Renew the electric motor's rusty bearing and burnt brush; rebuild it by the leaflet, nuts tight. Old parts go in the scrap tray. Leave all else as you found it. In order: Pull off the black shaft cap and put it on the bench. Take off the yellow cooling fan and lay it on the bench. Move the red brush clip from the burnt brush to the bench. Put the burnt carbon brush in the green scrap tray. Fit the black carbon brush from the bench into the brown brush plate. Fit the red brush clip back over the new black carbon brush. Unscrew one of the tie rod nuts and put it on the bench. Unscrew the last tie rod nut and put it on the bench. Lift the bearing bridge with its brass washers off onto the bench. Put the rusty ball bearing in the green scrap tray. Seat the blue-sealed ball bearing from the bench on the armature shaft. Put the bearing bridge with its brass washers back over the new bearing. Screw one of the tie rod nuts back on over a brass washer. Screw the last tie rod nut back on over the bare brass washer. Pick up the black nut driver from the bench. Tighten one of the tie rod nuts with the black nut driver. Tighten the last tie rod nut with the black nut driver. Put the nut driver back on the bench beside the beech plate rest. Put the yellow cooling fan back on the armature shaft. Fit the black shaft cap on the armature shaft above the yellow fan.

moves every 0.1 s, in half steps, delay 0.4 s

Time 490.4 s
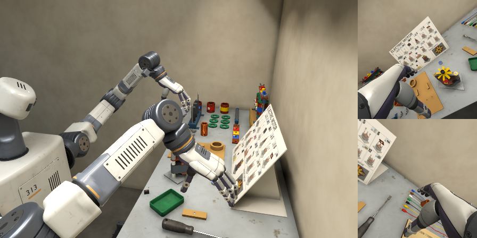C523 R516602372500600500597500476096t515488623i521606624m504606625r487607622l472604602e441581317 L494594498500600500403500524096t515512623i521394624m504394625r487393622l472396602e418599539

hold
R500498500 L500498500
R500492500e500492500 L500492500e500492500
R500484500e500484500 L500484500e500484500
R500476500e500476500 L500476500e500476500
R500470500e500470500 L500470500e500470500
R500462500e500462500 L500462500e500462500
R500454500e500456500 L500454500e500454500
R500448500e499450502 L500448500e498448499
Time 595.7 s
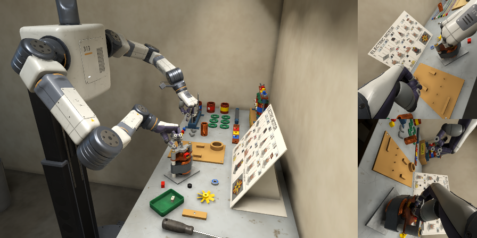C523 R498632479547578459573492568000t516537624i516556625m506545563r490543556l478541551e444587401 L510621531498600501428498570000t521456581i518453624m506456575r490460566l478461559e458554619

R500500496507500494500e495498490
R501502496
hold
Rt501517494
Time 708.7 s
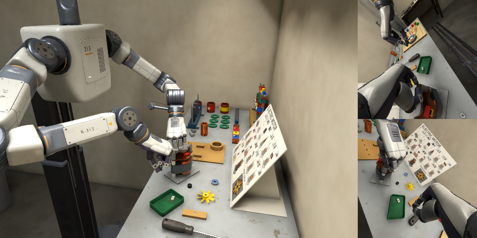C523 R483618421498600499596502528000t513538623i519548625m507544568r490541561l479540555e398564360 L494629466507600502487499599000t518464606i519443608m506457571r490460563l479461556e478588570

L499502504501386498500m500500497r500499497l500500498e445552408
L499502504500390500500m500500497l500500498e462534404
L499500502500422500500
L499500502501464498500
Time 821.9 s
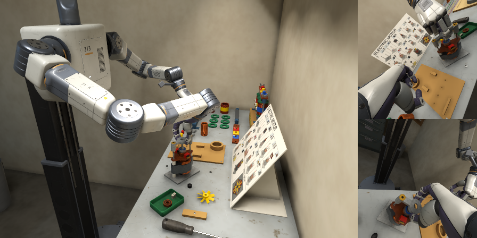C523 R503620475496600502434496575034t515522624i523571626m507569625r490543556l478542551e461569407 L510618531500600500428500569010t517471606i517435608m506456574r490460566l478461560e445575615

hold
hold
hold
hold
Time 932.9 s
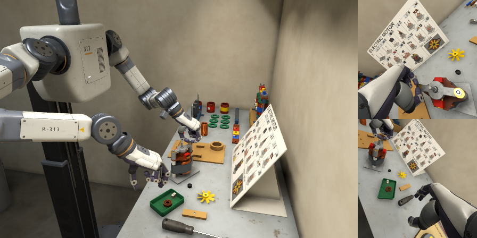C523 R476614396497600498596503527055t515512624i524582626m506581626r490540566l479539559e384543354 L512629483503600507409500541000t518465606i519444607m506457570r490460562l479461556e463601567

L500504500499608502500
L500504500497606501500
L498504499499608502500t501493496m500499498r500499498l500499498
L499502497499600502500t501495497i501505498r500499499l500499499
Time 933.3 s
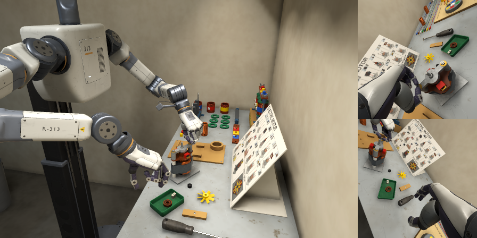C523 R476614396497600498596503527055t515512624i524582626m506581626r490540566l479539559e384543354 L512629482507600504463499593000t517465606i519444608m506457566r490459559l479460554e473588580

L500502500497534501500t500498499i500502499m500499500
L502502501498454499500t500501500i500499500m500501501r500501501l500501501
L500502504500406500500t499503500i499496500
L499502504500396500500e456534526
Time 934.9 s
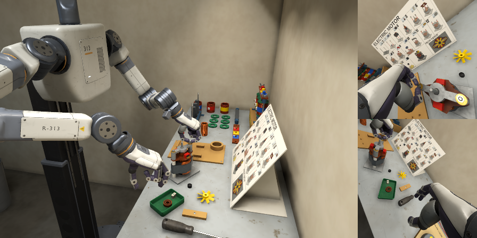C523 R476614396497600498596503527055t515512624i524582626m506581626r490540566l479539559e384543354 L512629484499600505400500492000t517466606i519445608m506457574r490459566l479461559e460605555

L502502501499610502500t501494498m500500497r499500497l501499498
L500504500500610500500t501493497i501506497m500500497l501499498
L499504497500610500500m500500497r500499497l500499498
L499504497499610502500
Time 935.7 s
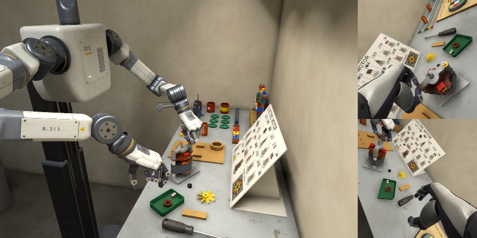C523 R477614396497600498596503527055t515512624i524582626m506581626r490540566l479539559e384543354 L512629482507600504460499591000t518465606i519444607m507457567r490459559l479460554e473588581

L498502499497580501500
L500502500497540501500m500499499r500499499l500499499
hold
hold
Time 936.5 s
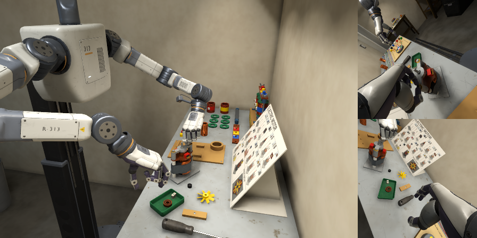C523 R476614396497600498596503527055t515512624i524582626m506581626r490540566l479539559e384543354 L512629482506600496547500588000t518465606i519444608m507456563r490457556l478458551e485578574

L499504504498394499500t500504501i500497500e437560519
L499502502500394500500
L502500501500392500500t500501500
L503500499498390499500
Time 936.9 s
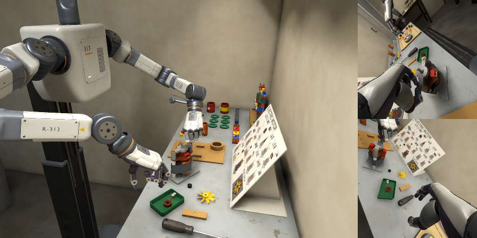C523 R477614396497600498596503527055t515512624i524582626m506581626r490540566l479539559e384543354 L512629482507600501504499600000t517465606i519443608m507456563r490457556l478458551e479581580

L500500500499390497500t500495499i500505500m500501511r500503510l501503509
L498498499501390498500t500495500
L497498501502388501500i500505500
L497500501502388501500t500501499i500501499
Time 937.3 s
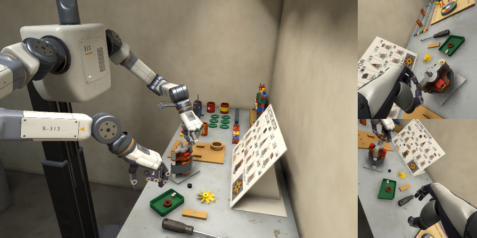C523 R477614396497600498596503527055t515512624i524582626m506581626r490540566l479539559e384543354 L512630483504600505435499576004t517467607i519441608m507456563r490457556l478458551e469594577

L498502499502398501500t501498497i501504497m500500499r500499499l500500499
L499502497503468499500m500500497r500500497l500500497
L499502497503548499500t502496498e515486546
L500502500502596501500t502495498i501504498m500500497r500500497l501500497
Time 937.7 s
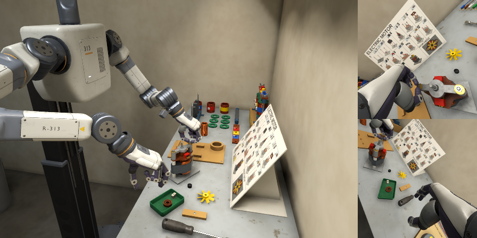C523 R476614396497600498596503527055t515512624i524582626m506581626r490540566l479539559e384543354 L512629484500600506400500509000t517465607i518444609m507457574r490460566l479461560e461605559

L502502501501608503500t501495498i501505498m500500497r500500497
L501502498499612502500t500494498i501506497m500500497l501499498e538446598
L500502496500612500500i501507497m500500497r500500497l500499498
L497504497499610502500
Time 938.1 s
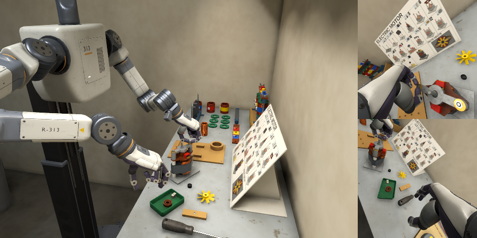C523 R476614396498600498596503527055t515512624i524582626m506581626r490540566l479539559e384543354 L512629483502600507402500521000t518465606i519444608m507457571r490460563l479461557e462603562

L497504497499610502500t500494497i501507496m500500497r500499497l500499498
L499504497499608502500
L499504497499606502500
L498504499499608502500m500499498r499499498l500499498
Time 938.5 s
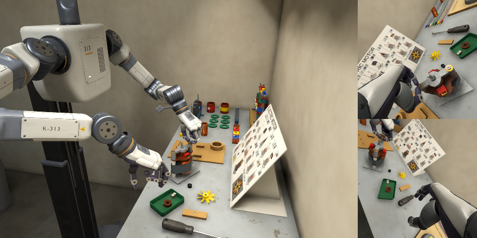C523 R477614396497600498596503527055t515512624i524582626m506581626r490540566l479539559e384543354 L512629483506600505445499583000t518464606i519444608m507457567r490460559l479460554e470592578

L496502499499604502500t500495498i501507497r500499499
L498502499497542501500t500498499i500503499m500500499l500500499
L499502502499462502500t500501500i500499500m500501501r500501501l500501501
L499502504500410500500t500503500i500497500r500501501e457530535
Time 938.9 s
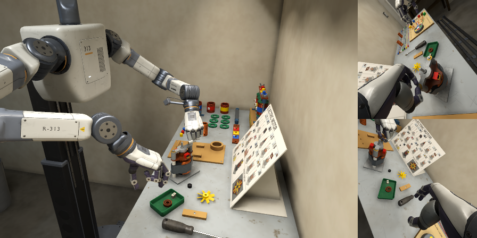C523 R476614396497600498596503527055t515512624i524582626m506581626r490540566l479539559e384543354 L512629482507600500515499599000t518464606i518444608m507456565r490459557l479459552e481581579

L499502504500396500500i499497500e441554520
L500502500498394499500t500501500
L503500499498392499500i500499500
L503500499500390500500
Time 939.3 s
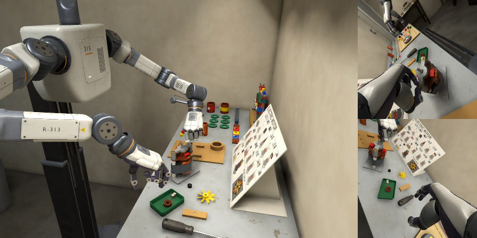C523 R477614396497600498596503527055t515512624i524582626m506581626r490540566l479539559e384543354 L512629482507600501508499600001t518465605i518442608m507457564r490459557l478459552e479582580

L502498501500388500500t500499501i500502500m500500506r500500505l501501505
L500498500501390498500t500496501i501505500m499500510r500500509l501501507
L497498501501390498500
L498500499503388499500t500501500i501505500
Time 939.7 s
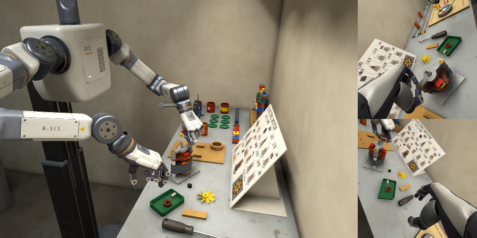C523 R477614396497600498596503527055t515512624i524582626m506581626r490540566l479539559e384543354 L512630483505600505438499578003t518466605i518440608m507457565r490459558l478460552e468594577

L498502499502390501500t501499498i500502498m500499501r499500500
L497502497502450501500t501497497i500503497m500500498r500500498l500500499
L499502497502534501500i500501498m500500497r500500497l500500497
L500502500503592499500t501495499i501504499m500500497r500500497
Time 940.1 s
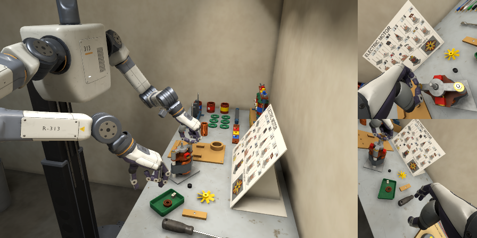C523 R476614396497600498596503527055t515512624i524582626m506581626r490540566l479539559e384543354 L512629484501600506401500513000t517465607i519444609m506457574r490459566l479461559e460605559

L502502501500608500500t501494498i501505498m500500497r500500497l500500498e533460605
L500502500500608500500m500500497r500500497l500499498
L501504498499610502500t501493497i501506497m500500497r500500497l501499498
L501504498499612502500
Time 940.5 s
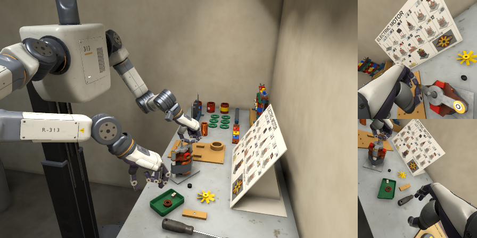C523 R477614396497600498596503527055t515512624i524582626m506581626r490540566l479539559e384543354 L512629483501600507402500518000t518465606i519444607m506457572r490460563l479461557e460605560

L501504498499610502500i501507497m500500497r500500497l500499498
L499504497500610500500
L499504497499610502500m500500497r500499497l500500498
L498504499499610502500m500500497l500499498
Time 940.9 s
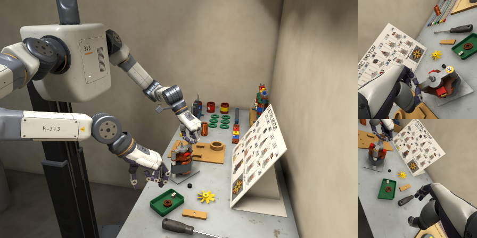C523 R477614396497600498596503527055t515512624i524582626m506581626r490540566l479539559e384543354 L512629483506600505441500581000t518465606i519444607m506456568r490460560l479460554e468594577

L499504497499610502500
L499502497497580501500m500499498r499499499
L500502500497540501500
hold
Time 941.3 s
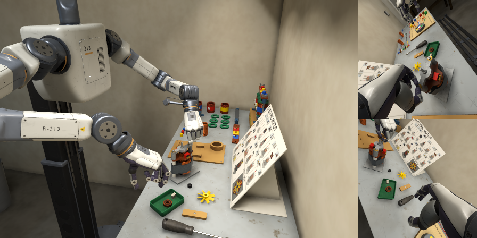C523 R476614396497600498596503527055t515512624i524582626m506581626r490540566l479539559e384543354 L512629482507600500514499599000t518465606i519444608m506456565r490459557l478459552e479582579

hold
L502504501502458501500i501506497r500499499
L502504501502414501500t500497499i500503499r500499500
L501504503500392500500t500501500i500499500r500501500e453528544
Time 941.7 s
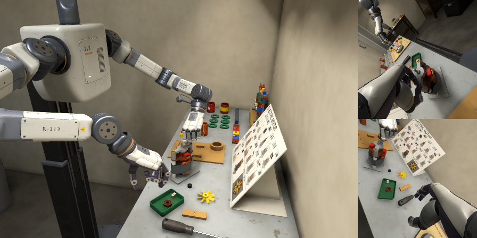C523 R477614396497600498596503527055t515512624i524582626m506581626r490540566l479539559e384543354 L512629482506600496548500588000t518465606i519444608m506455563r490458556l478458551e484580574

L501504503498394499500t500503500i500497500r500501500
L499504502500392500500t501504501i500497500
L500500500500392500500t500503500
L500498500498390499500t500501500
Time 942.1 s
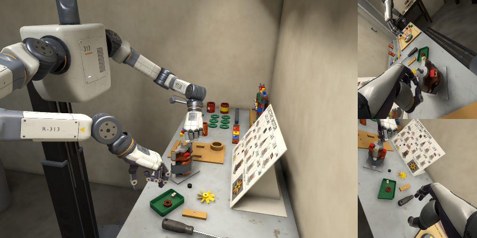C523 R476614396498600498596503527055t515512624i524582626m506581626r490540566l479539559e384543354 L512629482507600501504499600000t518465606i519444608m506455563r490458556l478458551e479582580

L502498501499390497500t499495500i500505500m500501511r500501510l501503508
L500498500501388498500
L498498499503388499500i501505500
L498500499502388501500t500501499i500501499
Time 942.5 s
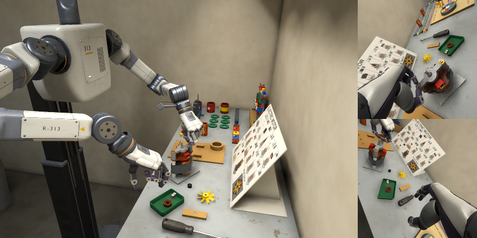C523 R477614396497600498596503527055t515512624i524582626m506581626r490540566l479539559e384543354 L512630483504600505435499576005t518468606i518441608m506455563r490459556l478458551e469593578

L498500499502398501500t501499498i501503498r500500499
L498502499503466499500t502496497i501505497m500500497r500500497l500500498
L500502500503548499500t501496498i500504498e514488548
L502502501500598500500t501496498i501505497m500500497r500500497l501500497
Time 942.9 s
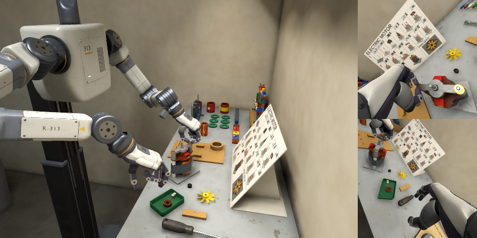C523 R477614396497600498596503527055t515512624i524582626m506581626r490540566l479539559e384543354 L512629483500600506400500509000t517465607i519444609m506457573r490460566l479461559e461604559

L502502501500610500500t500495499i501506497m500500497r500500497
L501502498500610500500t500495499i501507497m500500497l501499498e538446598
L499502497500612500500t500494498i501507496m500500497r500500497l500500498
L499502497499610502500
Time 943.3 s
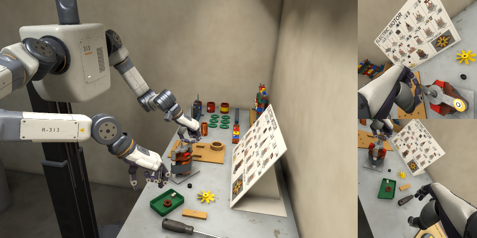C523 R476614396497600498596503527055t515512624i524582626m506581626r490540566l479539559e384543354 L512629483502600507402500522000t518465605i519444608m506457571r490460563l479461557e462603562

L499502497499610502500m500500497r500499497l500500498
L499502497499608502500
L498502499499608502500
L498502499499608502500i501508496m500499498r500499498l500499498
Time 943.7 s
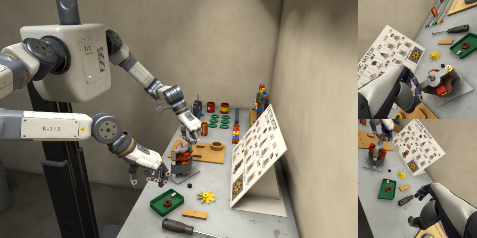C523 R477614396497600498596503527055t515512624i524582626m506581626r490540566l479539559e384543354 L512629483506600505444500583000t518465606i519444608m506456567r490460560l479461554e470591579

L499502497497604501500t500495498i501507496r500499499l500499499
L498502499497542501500t500498499i501503498m500500499
L500502500499460502500t500501500i500499500m500501501r500501501l500501501
L499502502500408500500t500503500i500497500e451538533
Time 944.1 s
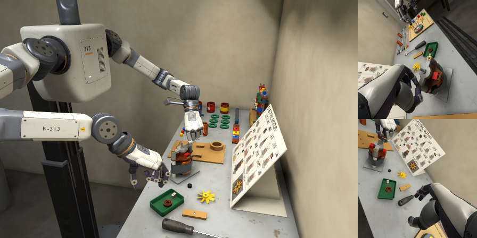C523 R477614396497600498596503527055t515512624i524582626m506581626r490540566l479539559e384543354 L512629482507600500516499599000t518464606i518444608m506456565r490459558l479460553e481580579

L499502502500396500500t500504501i499496500e438556522
L499500502498394499500t500503500
L503498499498390499500t500499500
L503498499501390498500
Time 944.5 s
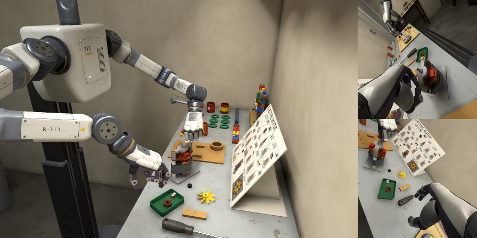C523 R477614396497600498596503527055t515512624i524582626m506581626r490540566l479539559e384543354 L512630482507600501507499600001t518466606i519443608m506456564r490459558l478460553e479582580

L503498499501390498500i500503500m500500506r500500505l501500505
L500498500501388498500t500496501i501505500m500500510r500500508l501501507
L497498501501390498500t500496501i501505500
L497500501501390498500t500501501i501505500l500500503
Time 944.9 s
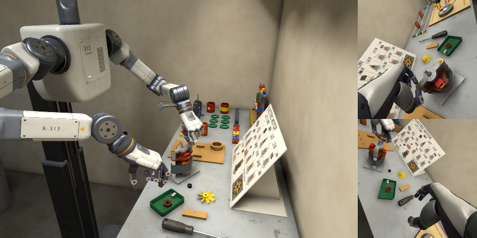C523 R477614396497600498596503527055t515512624i524582626m506581626r490540566l479539559e384543354 L512630483505600505438499578004t518467606i518440608m506457565r490459558l478460553e468594577

L498500499502392501500t500500498i500502498m500500501
L499502497502450501500t501497497i501503497m500500498r500500498l500499498
L500502496503532499500i500502498m500500497r500500497
L500502500503590499500t501496499i501504499m500500497l501500497e527474594
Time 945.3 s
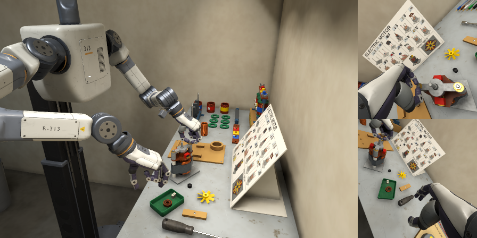C523 R476614396497600498596503527055t515512624i524582626m506581626r490540566l479539559e384543354 L512629484501600506401500513000t517465607i519444609m506457574r490460566l479461560e460605560

L501502503500608500500t501495498m500500497r500500497l501500498
L502502501499610502500i501505498m500500497r500500497l501500498
L501502498499610502500t500494497i501506497m500500497l500500498
L499502497499610502500t500493497i501507497m500500497r500500497l500500498
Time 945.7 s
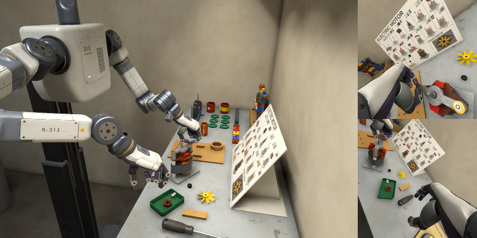C523 R476614396497600498596503527055t515512624i524582626m506581626r490540566l479539559e384543354 L512629483502600507402500518000t518465606i519444607m506457572r490459563l479461558e460605560

L498502499499612502500
L500502500497610501500m500500497r500499497l501499498
L500502500497606501500
L500504500500606500500m500500497l500499498
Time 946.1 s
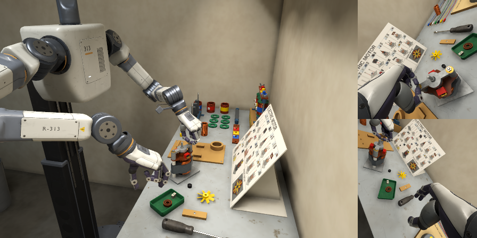C523 R477614396497600498596503527055t515512624i524582626m506581626r490540566l479539559e384543354 L512629482506600505441499581000t517465606i520444607m507457568r490460560l479461555e468594577

L501504498500608500500m500499498r499499498
L501502498497584501500
L501502498497544501500
Lm500499499r500499499l500499499
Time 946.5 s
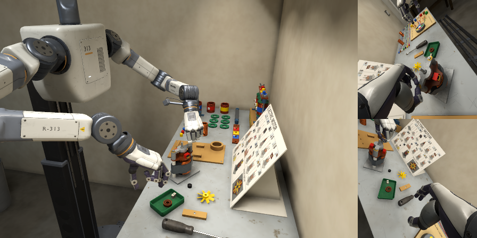C523 R476614396497600498596503527055t515512624i524582626m506581626r490540566l479539559e384543354 L512629482507600500512499599000t517465606i520444608m507457565r491459558l479460553e479582579

hold
hold
L502502501500458500500t501495498i500505498
L504504501500416500500t500499499i500501499
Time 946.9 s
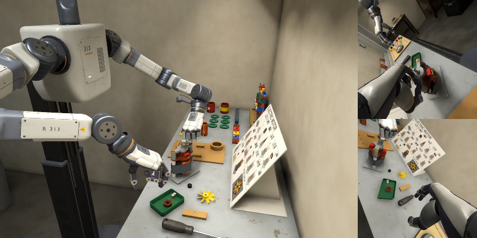C523 R477614396497600498596503527055t515512624i524582626m506581626r490540566l479539559e384543354 L512629482507600497548500588000t517465606i520444608m507455563r490458556l478459552e484580574

L501504503500394500500t500501500i500499500
L501502503499394502500t500504501i500496500e454536525
L501502503500394500500t500504501
L502500501498392499500t500502500
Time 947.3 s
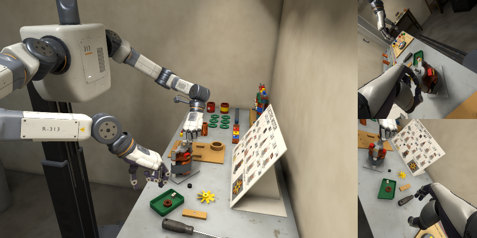C523 R477614396497600498596503527055t515512624i524582626m506581626r490540566l479539559e384543354 L512629482507600499522499597000t517465606i520444608m506455563r490457556l478458551e481581578

L501498498499390497500
L500498500501390498500t500495500i499504500m500502512r500502510l501503509
L500498500501390498500
L500500500501390498500i499505500
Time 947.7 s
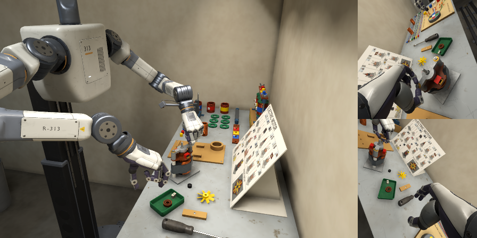C523 R477614396497600498596503527055t515512624i524582626m506581626r490540566l479539559e384543354 L512630483505600504450499587006t517468606i520440608m506455563r490457556l478458551e471590580

L498500499502390501500t500501500i500501500r500500503
L496500499502398501500t501499498i501502498m500499500l500499500
L499502497502466501500t502497498i501503498m500500497r500500498l500499498e495508462
L501502498503546499500t501496498i500504498r500500497
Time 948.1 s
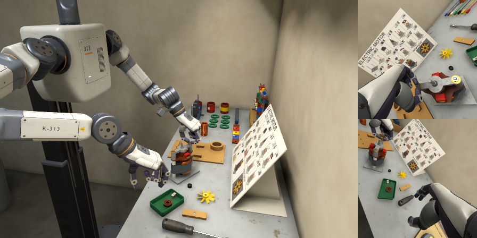C523 R476614396497600498596503527055t515512624i524582626m506581626r490540566l479539559e384543354 L512630483502600506404500528000t517465607i518443608m507457574r490460565l479461559e463602565

L502502501503598499500m500500497l501500497
L502502501502610501500t500495498m500500497r500500497e533456605
L500502500501612503500i501505498m500500497r500500497l500500498
L501502498499610502500t500494498i501506497m500500497l500500498
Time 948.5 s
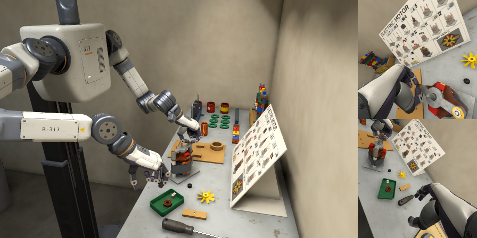C523 R477614396497600498596503527055t515512624i524582626m506581626r490540566l479539559e384543354 L512629483500600507400500502000t518465606i519444608m507457572r490459564l479460558e461605557

L500504496499612502500i501507497m500500497r500500497l500500498
L497502497497612501500t500494498i501508496m500500497l501499498
L497502497497610501500m500500497r500499497l501499498
L499504497499606502500m500500497l500499498
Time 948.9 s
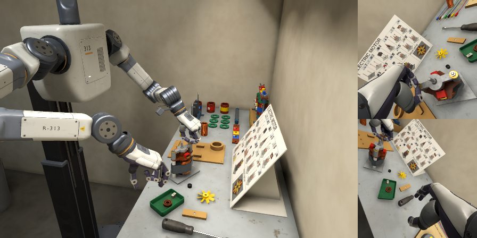C523 R477614396497600498596503527055t515512624i524582626m506581626r490540566l479539559e384543354 L512629483505600506429499571000t518464605i518444608m507457569r490460561l479460556e468595576

L499504497499608502500m500499498
L497504497499604502500t501496498i502507496
L498502499497542501500t500498499i500503498
L500504500498462499500t500501500i500499500m500501501r500500501l501500501
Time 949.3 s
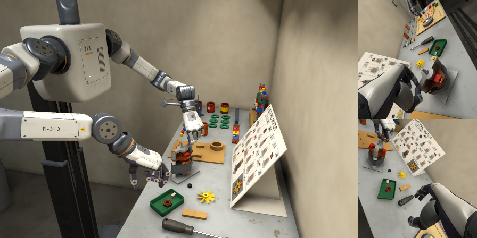C523 R477614396497600498596503527055t515512624i524582626m506581626r490540566l479539559e384543354 L512629482507600501497499600000t517464606i518443608m507457565r490459558l479459553e478582581

L499502502500410500500t500502500i499497500e454534536
L499502504500396500500t500503501i500496501e443552521
L499500502498394499500
L501500498499392497500t499500500i500499500
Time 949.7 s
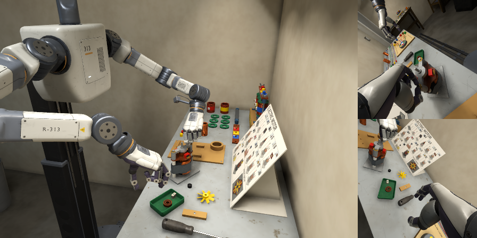C523 R477614396497600498596503527055t515512624i524582626m506581626r490540566l479539559e384543354 L512630482507600499525499597000t517464605i519443608m507456564r490459557l479459552e482580578

L503500499500390500500t500499500
L502500501500390500500t500498501i500503500m500500506r500501504l500501504
L500500500501390498500t501496501i501505500m499500510r499501508l500502506
L498500499501390498500i500505500
